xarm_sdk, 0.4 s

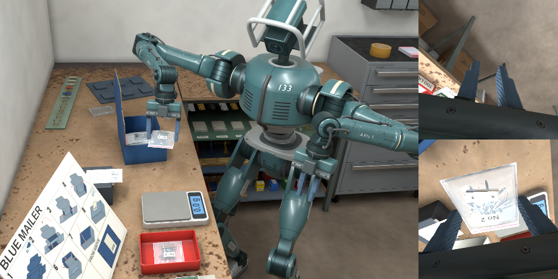R 400 -232 162, 22 12 -97, -53 85 -1, 81. L 403 290 172, 20 0 -98, 1 100 0, 24. Base. Camera 1419 600 913, -73 -46 -50, -56 82 6
right.set_servo_cartesian([399.6, -232.1, 162.5, -179.3, 14.7, -148.1])
right.set_gripper_position(627)
left.set_servo_cartesian([402.8, 289.7, 171.6, -179.9, 11.8, 179.5])
left.set_gripper_position(189)
base.move(0.0, 0.0, 0.0)

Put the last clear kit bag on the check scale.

right.set_servo_cartesian([399.4, -232.2, 162.7, -179.3, 14.8, -148.1])
right.set_gripper_position(597)
left.set_servo_cartesian([402.6, 289.7, 171.7, -180.0, 11.8, 179.5])
base.move(17.9, 48.3, 9.8)
